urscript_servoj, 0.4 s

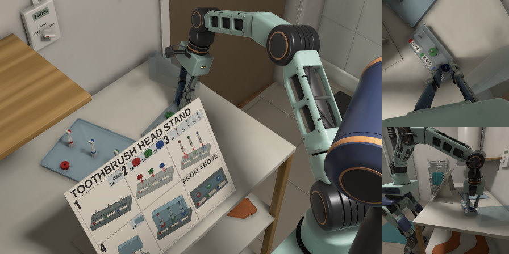R joints 32 58 23 64 -2 62 -93, 648 -144 878, 7 29 -95, 96 -26 0, 24. Torso joints 344. Base. Camera -175 674 2078, 45 -47 -75, -72 -70 1
servoj([0.5633, 1.0175, 0.3967, 1.1109, -0.0344, 1.0792, -1.6294])
rq_move(211)
set_torso([0.344])
set_base([0.000, 0.000, 0.0000])

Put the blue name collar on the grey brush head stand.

servoj([0.5637, 1.0177, 0.3968, 1.1127, -0.0345, 1.0770, -1.6299])
rq_move(191)
